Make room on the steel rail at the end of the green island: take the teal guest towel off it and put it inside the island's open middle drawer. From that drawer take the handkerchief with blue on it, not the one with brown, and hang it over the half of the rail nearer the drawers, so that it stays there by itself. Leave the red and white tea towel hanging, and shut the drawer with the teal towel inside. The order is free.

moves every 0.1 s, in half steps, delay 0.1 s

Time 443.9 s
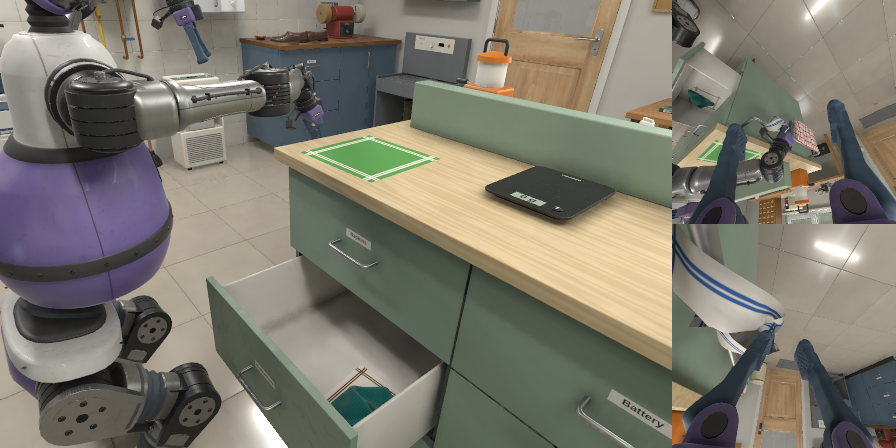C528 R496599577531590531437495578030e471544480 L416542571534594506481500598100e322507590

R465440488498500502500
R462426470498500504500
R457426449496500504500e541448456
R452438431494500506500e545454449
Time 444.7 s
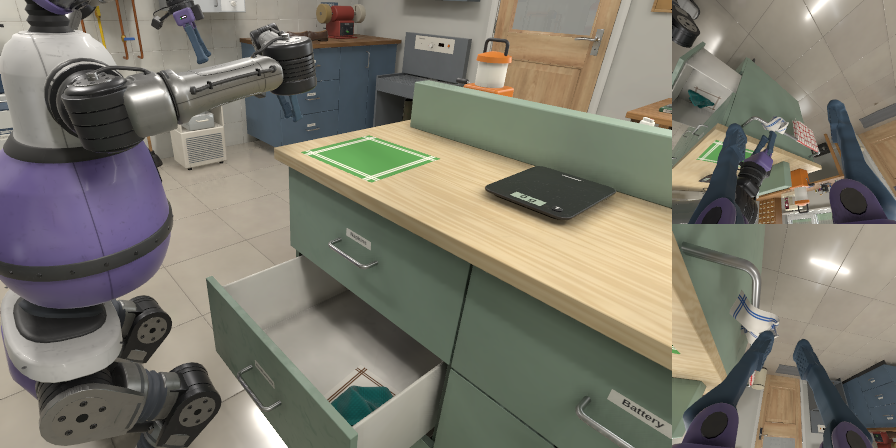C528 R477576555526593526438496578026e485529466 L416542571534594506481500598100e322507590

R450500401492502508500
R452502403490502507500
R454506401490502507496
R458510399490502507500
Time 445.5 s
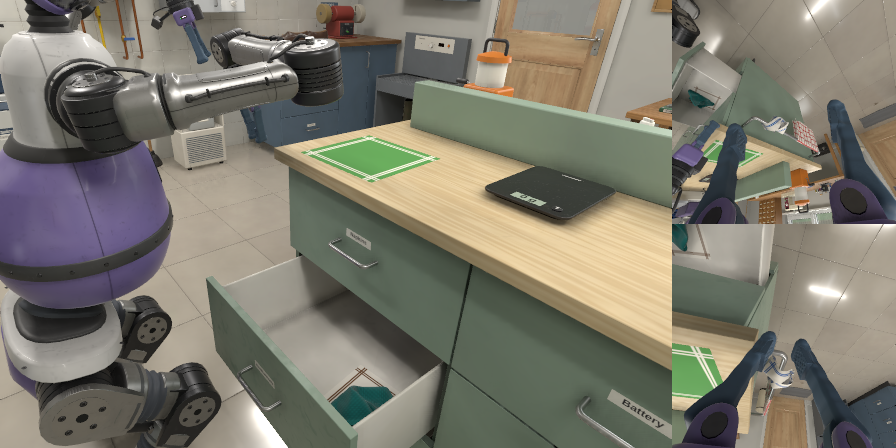C528 R459581512519597515440499580018e497528442 L415542571534594506481500598100e322507590

R504556406494502506497
R511562411
R519568417496502504497
R527570421496504504500
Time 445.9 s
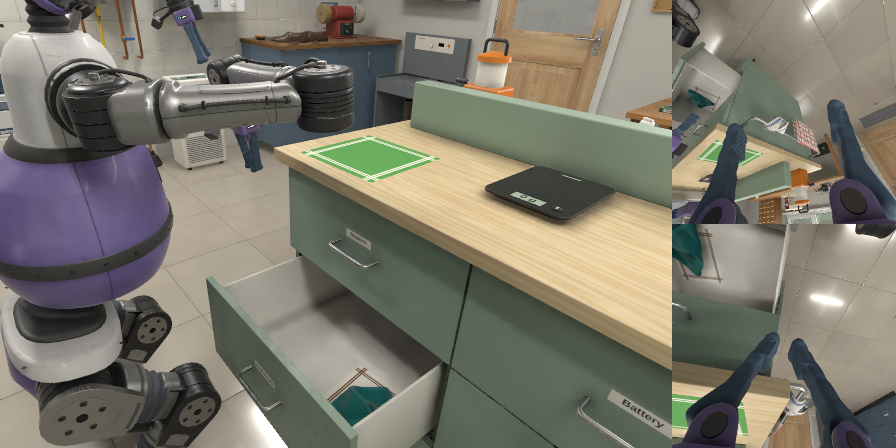C528 R460591494516598512441500581014e502535425 L416542571534594506481500598100e322507590

R531572426e501532412
R530572428
R530572428498502502497
R530572428
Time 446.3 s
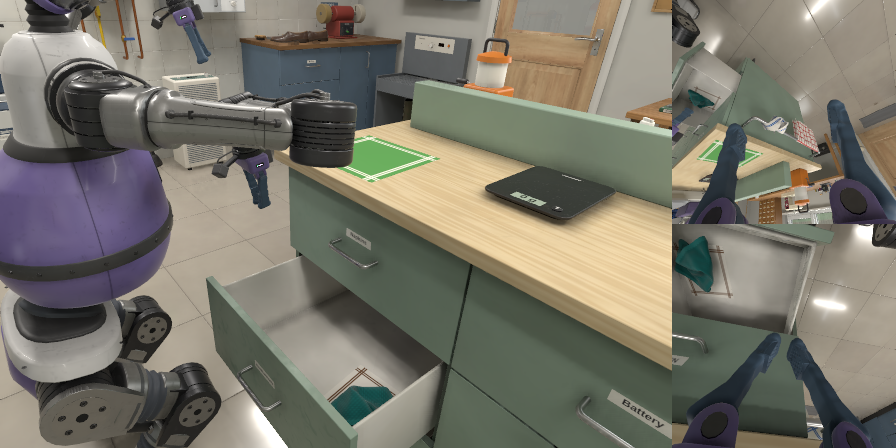C528 R466607477515598511442500582011e502543405 L416542571534594506481500598100e322507590

R529570426
R527566421500502500500
R523562417500502502495
R517556411
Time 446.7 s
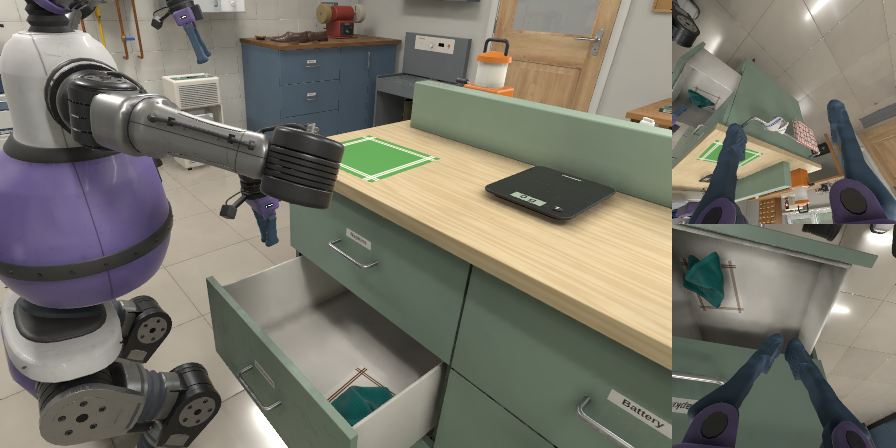C528 R473624458514599510444500583001e496549384 L416542571534594506481500598100e322507590

R514550407
R508542402
R502536400500502498500
R498528398
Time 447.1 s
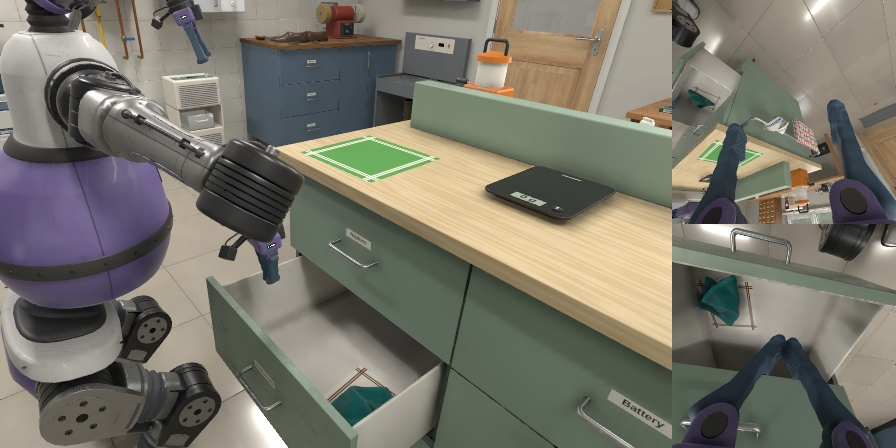C528 R475635437513599510444499583000e483548363 L416542571534594506481500598100e322507590

R494524397500500498500
R492520397e408462430
R492520395500500498500e403462442
R492522397e411456453
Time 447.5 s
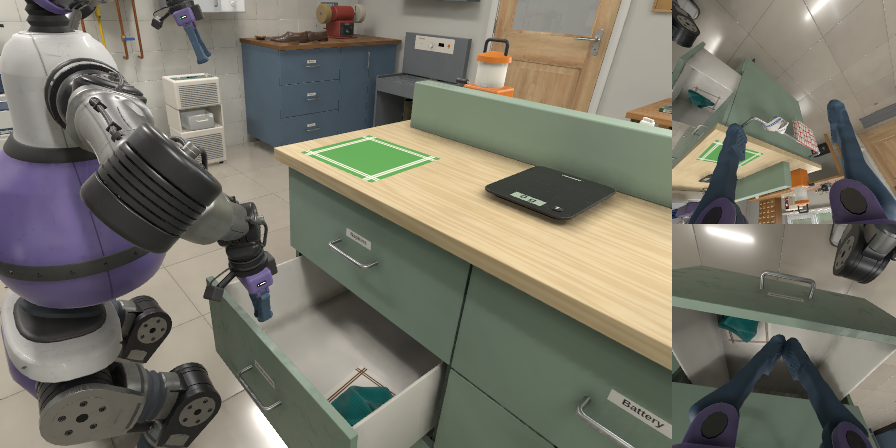C528 R474640417514598510444500583000e464540346 L416542571534594506481500598100e322507590

R494536405500500498500e439470474
R501558422502500494500e484488495
R505580448504500492500e533514514
R507596478506500492500e574542533
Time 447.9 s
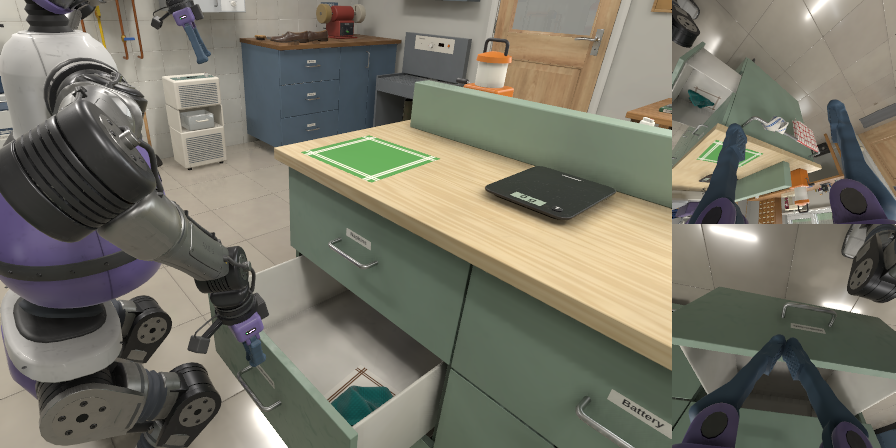C528 R474650396518598512444500583000e451534340 L415542571534594506481500598100e322507590

R510594499507500490500e595554552
R512578507504500492500e589550557
R506552508502500494500
hold
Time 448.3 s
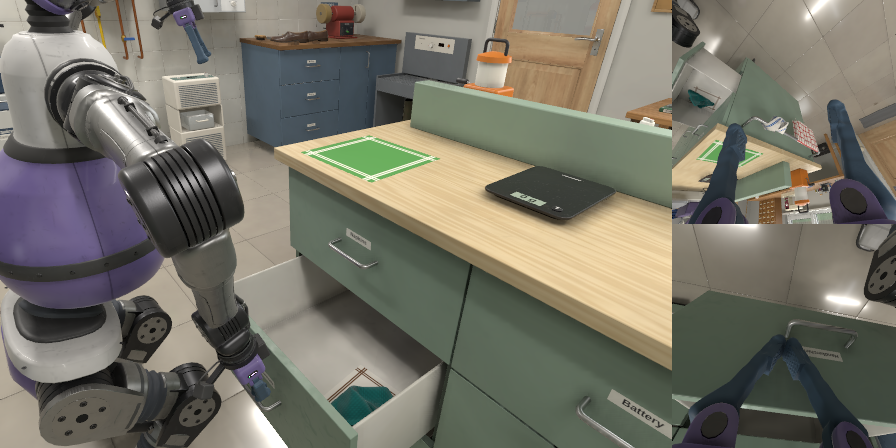C528 R475669395523596516444500583000e469544349 L416542571534594506481500598100e322507590

R500504502
hold
hold
R519498513504502496500
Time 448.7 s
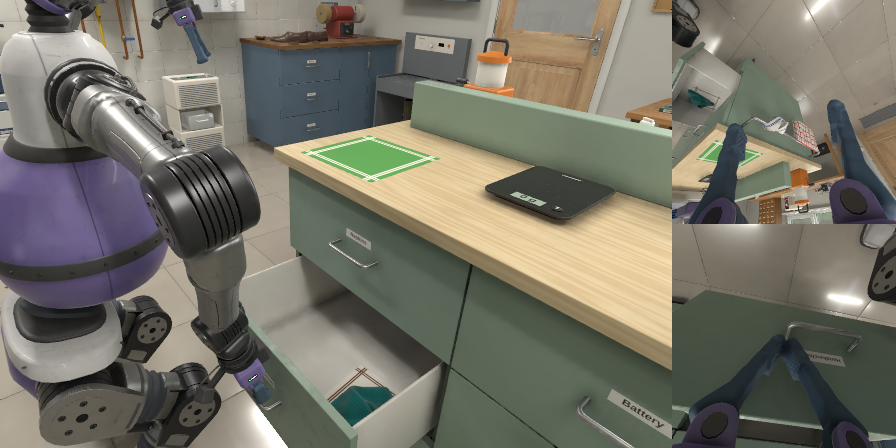C528 R475671395524596516444500583000e472546352 L415542571534594506481500598100e322507590

R534498526506502492500
R542500533506500492500
R546500537504500492500
R557500548507500490500e515514517
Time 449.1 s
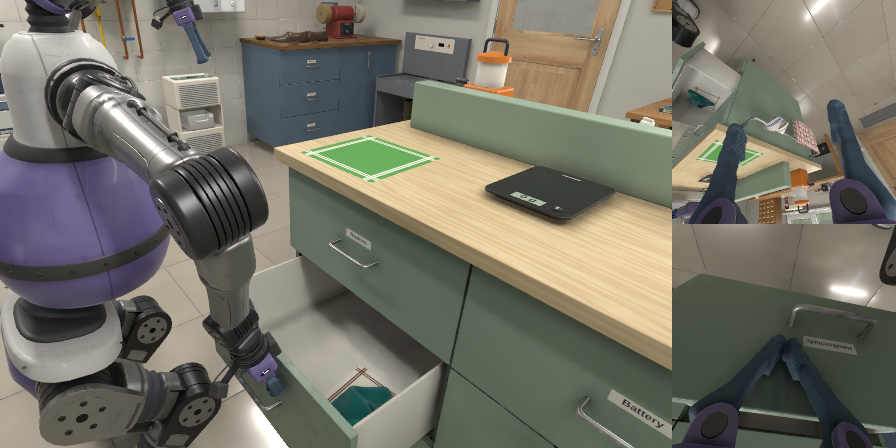C528 R481670400528594519444500583000e474547353 L416542571534594506481500598100e322507590

R571500558507500488500e515518517
R575498561507500488500
R574498561507500490500
R576498561507500490500
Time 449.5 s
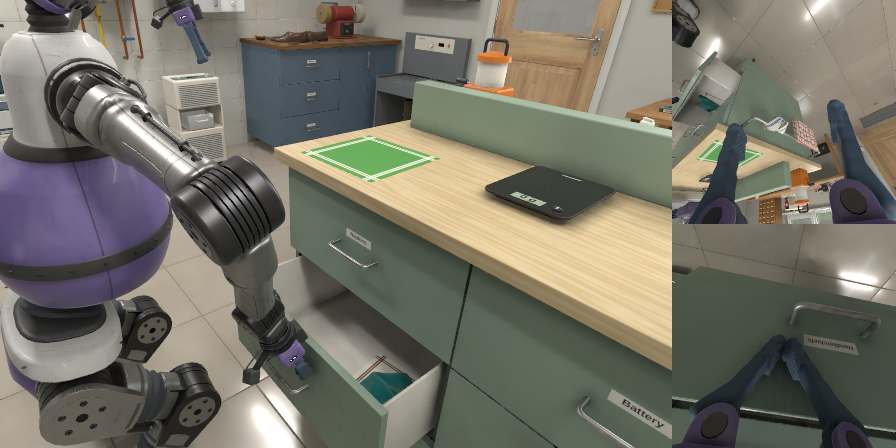C528 R497671412536590524444500583000e478551358 L415542571534594506481500598100e322507590

R575498561507500488500
R575496561507500488500
R574496561509500490500
R573498558507500490500
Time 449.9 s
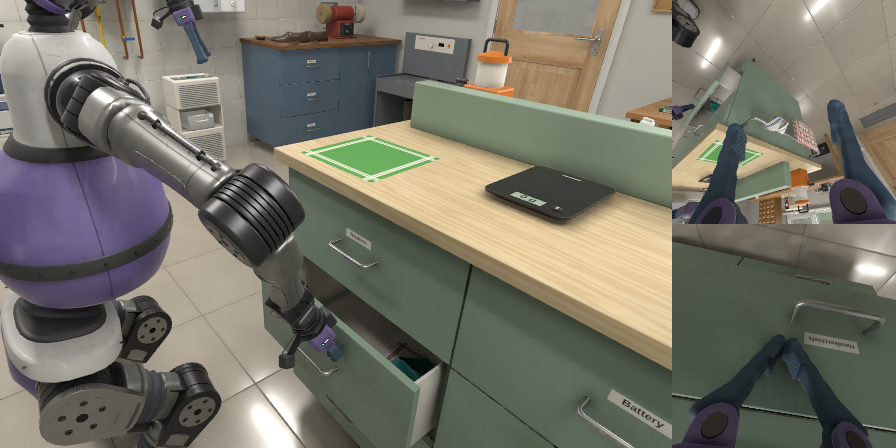C528 R513670425542586528444500583000e483556364 L416542571534594506481500598100e322507590

R569498554507500490500e524518539
R553498543504500492500e520512533
R540498532e515508525
R527498522e511504519
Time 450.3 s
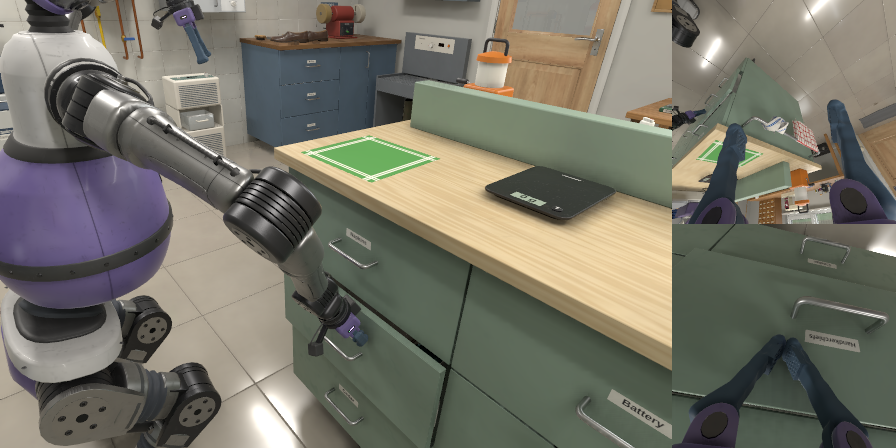C528 R525670435547582531444500583000e488560372 L416542571534594506481500598100e322507590

R523500517502500498500e509502517
R511502509e505502510
R502502502500500500500e502502504
R500500502e500500500
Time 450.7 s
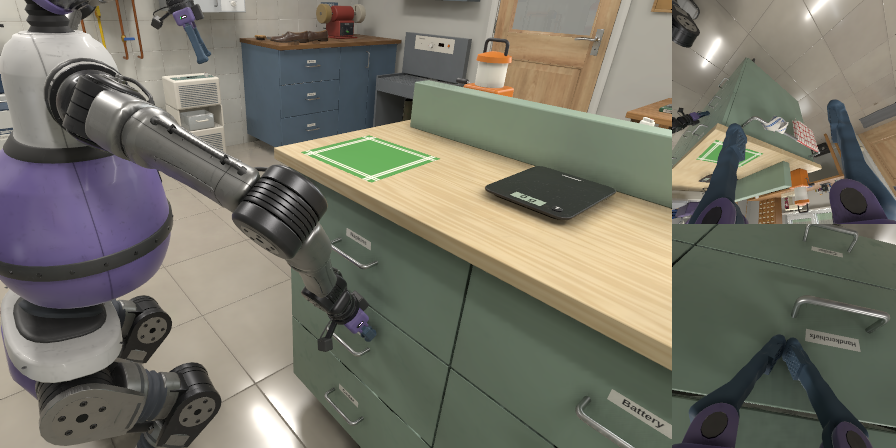C528 R530670439548582532444500583000e489561375 L416542571534594506481500598100e322507590

hold
hold
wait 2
R475490480500500500510
R449480455500500502540
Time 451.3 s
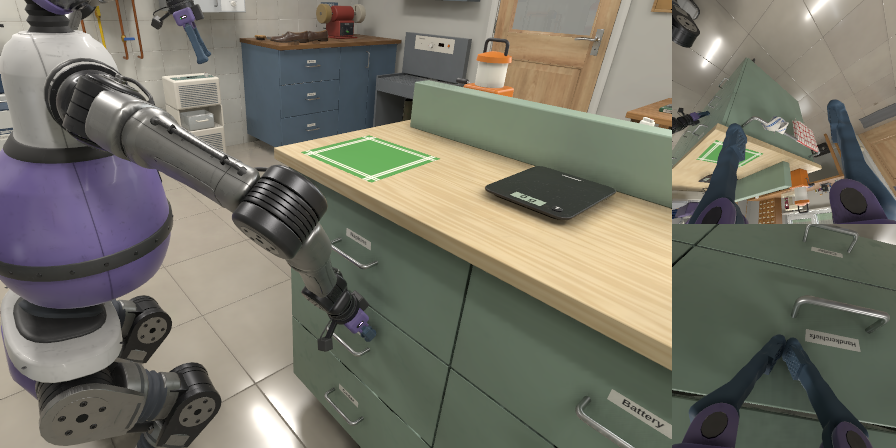C528 R530670439548582532444500583000e489561375 L416542571534594506481500598100e322507590

R438466434496500506540
R440456428494500508540
R450456433493500510540
R463462446496500508540
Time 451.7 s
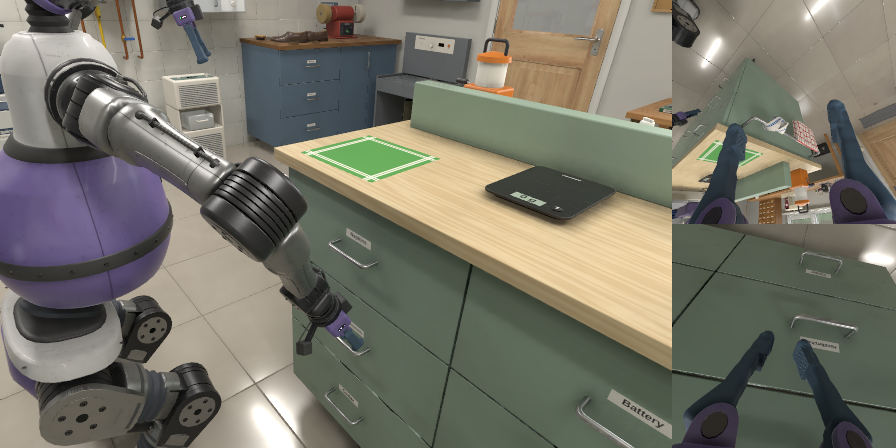C528 R518663427545584530444500583039e482553362 L416542571534594506481500598100e322507590

R480478471498500506540
R494494492500500502531
hold
hold
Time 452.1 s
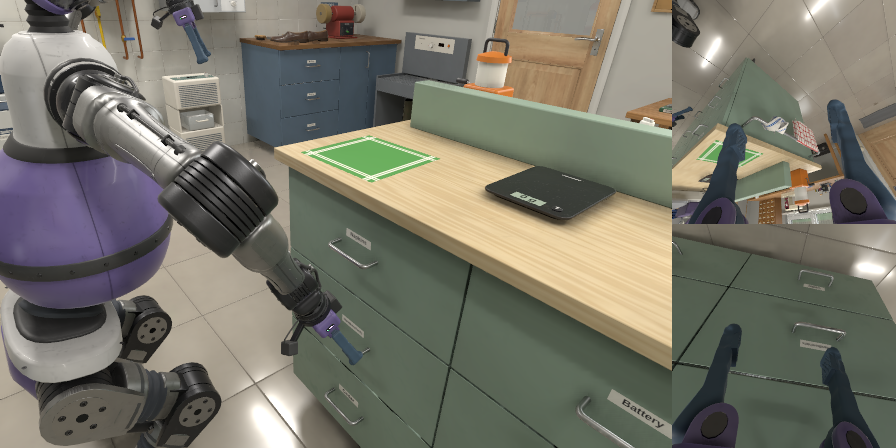C528 R513657419542587528444500583100e476547355 L415542571534594506481500598100e322507590

hold
R500500500
hold
hold
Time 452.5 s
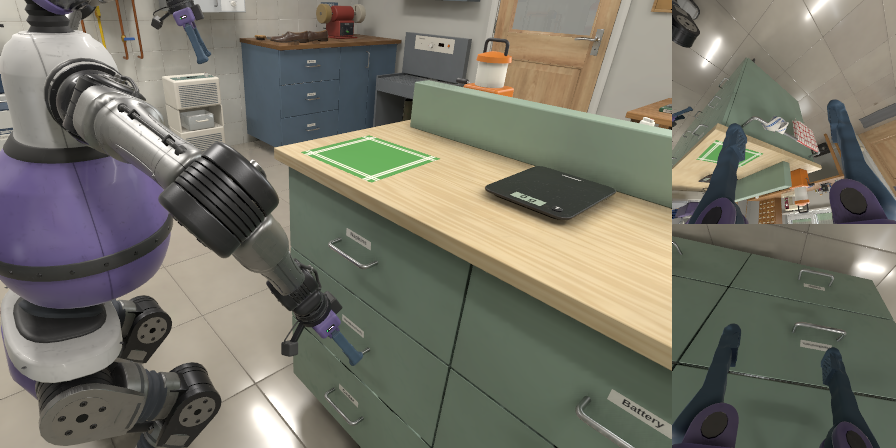C528 R513658419542586528444500583100e476547356 L416542571534594506481500598100e322507590

hold
hold
hold
hold
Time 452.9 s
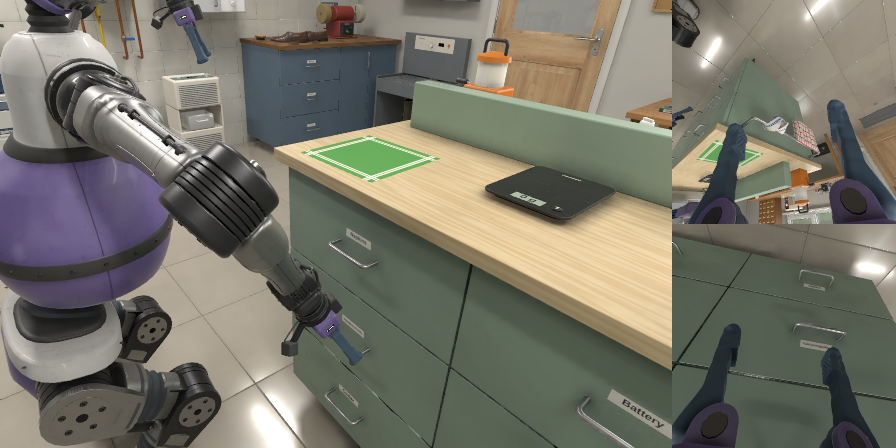C528 R513658419542586528444500583100e476547356 L416542571534594506481500598100e322507590

done
